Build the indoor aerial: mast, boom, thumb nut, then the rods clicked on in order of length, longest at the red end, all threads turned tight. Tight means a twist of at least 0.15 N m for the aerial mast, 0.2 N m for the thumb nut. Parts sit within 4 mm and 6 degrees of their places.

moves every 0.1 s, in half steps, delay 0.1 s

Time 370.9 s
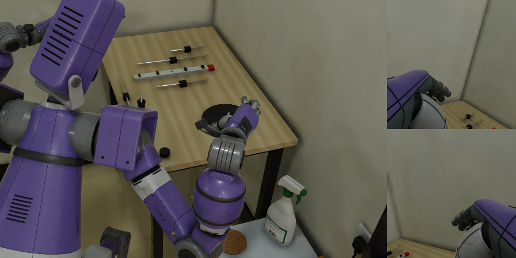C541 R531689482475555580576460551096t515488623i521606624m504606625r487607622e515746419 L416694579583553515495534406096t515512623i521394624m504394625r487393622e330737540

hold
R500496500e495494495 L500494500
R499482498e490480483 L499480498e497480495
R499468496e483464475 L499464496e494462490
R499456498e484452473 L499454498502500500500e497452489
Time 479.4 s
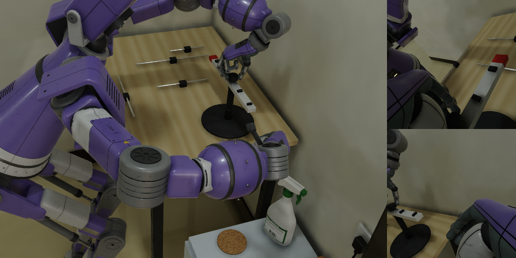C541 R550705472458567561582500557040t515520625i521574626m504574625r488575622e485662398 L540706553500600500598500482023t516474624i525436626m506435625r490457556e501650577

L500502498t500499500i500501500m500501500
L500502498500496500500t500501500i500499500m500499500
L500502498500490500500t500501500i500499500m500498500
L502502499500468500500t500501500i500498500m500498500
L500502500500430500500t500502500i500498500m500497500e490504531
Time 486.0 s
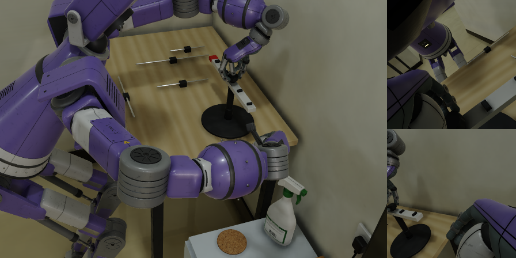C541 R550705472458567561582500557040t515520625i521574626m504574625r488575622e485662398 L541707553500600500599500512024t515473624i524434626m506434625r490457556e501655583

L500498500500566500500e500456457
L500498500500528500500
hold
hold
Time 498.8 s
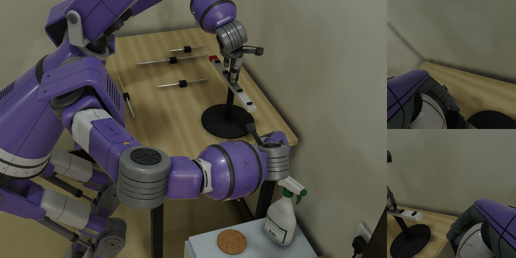C541 R550705472458567561582500557040t515520625i521574626m504574625r488575622e485662398 L541707553500600500473500404024t516473624i524435626m506434625r490460563e493641589

L500500500500608500500r500500497e453544598
L501500502498610500500r500500497
L501500502500612500500
L500500500500610500500r500499497
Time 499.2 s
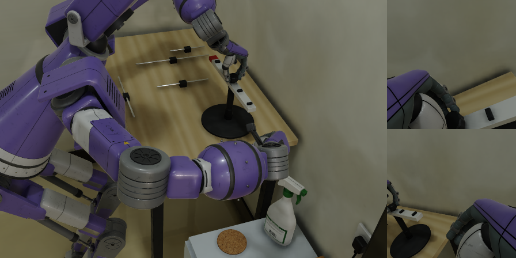C541 R550705472458567561582500557040t515520625i521574626m504574625r488575622e485662398 L541707553500600500406500465024t516473624i524435626m506435625r490460559e479649613

L500500500500602500500
L501500502498596501500
L501500502498594501500t501476492r500499499e473524524
L502500500498590500500
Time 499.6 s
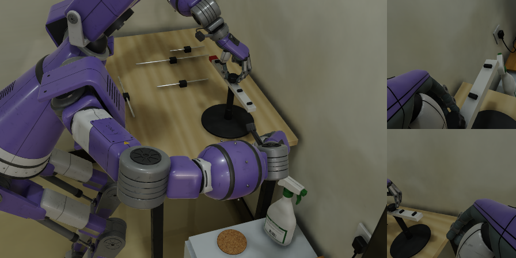C541 R550705472458567561582500557040t515520625i521574626m504574625r488575622e485662398 L541707553500600500408499539024t517473624i524435626m506435625r490459557e471656622

L502498500500590500500
Re502500500 L502498500500592500500e529552493
L502500500500596502500
L502500500500600502500
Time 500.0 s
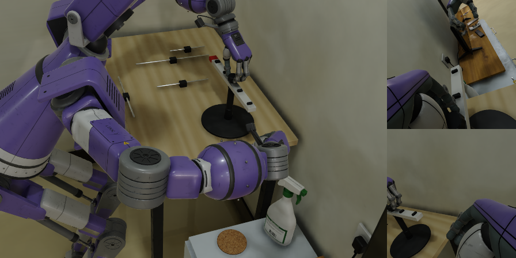C541 R550705472458567561582500557040t515520625i521574626m504574625r488575622e485662398 L541707553501600501452500588023t517473624i524435626m506435625r490458556e475665621

L502500500500608502500
L502500500500610502500t498476492i498514496r500499499
L500500500501614502500e576500418
L500500500501612502500
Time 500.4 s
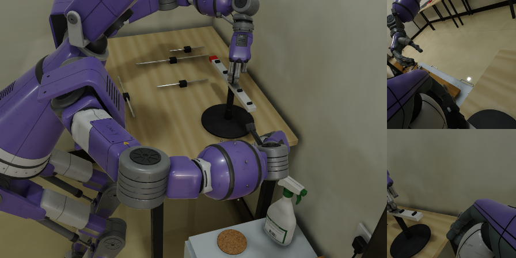C541 R550705472458567561582500557040t515520625i521574626m504574625r488575622e485662398 L541707553501600500530500595023t517472624i524434626m506434625r490457556e490669607

L500498498501610502500e565486405
L500498498501602502500e551478411
L500500498502592500500e536454422
Re498498500 L500498498504590501500e523428423
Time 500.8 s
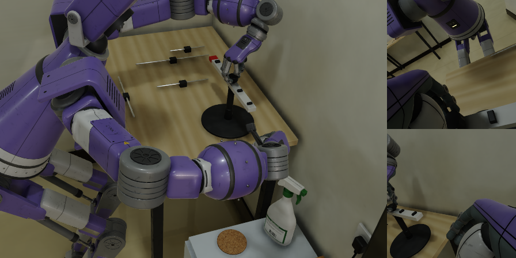C541 R550705472458567561582500557040t515520625i521574626m504574625r488575622e485662398 L541707553500600499588500547023t516472624i524434626m506434625r490457555e500664590

L500498498504594501500e511416420
L500498500502590500500e506432434
Re501494502 L500498500502554500500
L500498500502518500500
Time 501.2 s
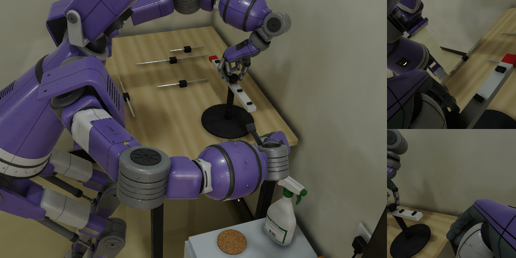C541 R550705472458567561582500557040t515520625i521574626m504574625r488575622e485663398 L541707553500600499599500490023t515472624i524434626m506434625r490457555e501652579

Lt500484496i498510497m500508497
hold
hold
Lt501483495
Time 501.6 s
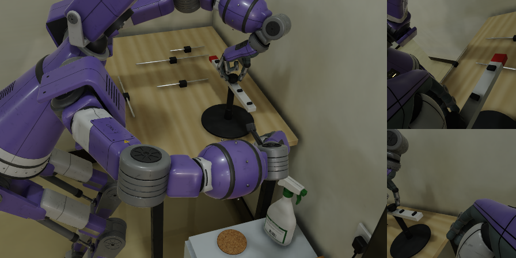C541 R550705472458567561582500557040t515520625i521574626m504574625r488575622e485661398 L541707553500600500598500482024t514473624i524435626m506434625r490457555e501651577

L500498498
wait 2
Lt501488497i499507498m500506498
L500498500500498500500t500497499i500502499m500502499
L500498500500492500500t500501500i500499500m500499500
L500498500500480500500t500501500i500499500m500499500
L500498498500444500500t500502500i499498500m500498500e493500519
L500500500500410500500t500502500i499498500m500498500
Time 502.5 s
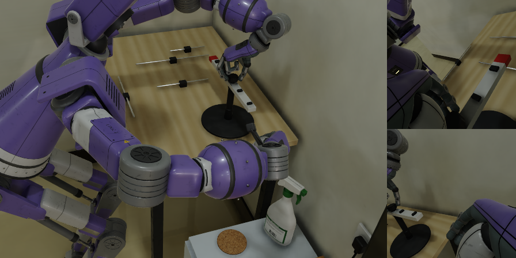C541 R550705472458567561582500557040t515520625i521574626m504574625r488575622e485661398 L541707553500600500600500495028t514475625i525432626m506432626r490457555e501651579

L501500502500396500500t500504500i499496500m500496500
L500502502500392500500t500503500m500498500e466516588
L500500500498390500500i500498500e452524604
L498500501498392500500t501500500r500502504e444526604
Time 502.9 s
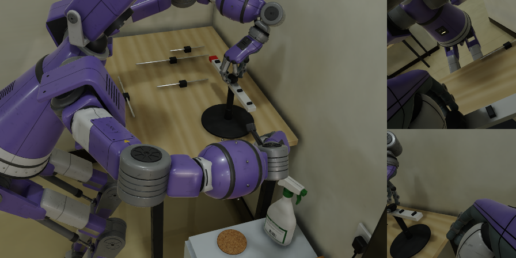C541 R550705472458567561582500557040t515520625i521574626m504574625r488575622e485661399 L541707553500600501581499559035t514478624i523429626m506429626r490457555e497653591

L500500502498390500500r500503506
L500500500498392500500r500503507
L500500500500390500500t500499500r500501506
L498500501500392498500r500500505
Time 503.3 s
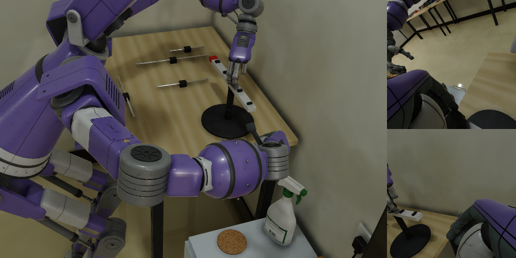C541 R550705472458567561582500557040t515520625i521574626m504574625r488575622e485661399 L541707553499600501503499600035t515478624i524428626m506429626r490460562e480654614

L498500500499402498500
L499498498499412498500
L500500500498420500500
L500500500498422500500e478462497
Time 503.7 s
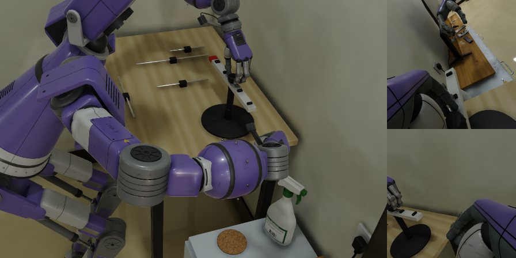C541 R550705472458567561582500557040t515520625i521574626m504574625r488575622e485661399 L541707553500600501443499582034t515478624i524428626m506429625r490460566e471648619

L498500500500426500500e492486498
L499500498500424500500e509506496
L502500500500416500500e525518492
L502500500500408500500e544530482
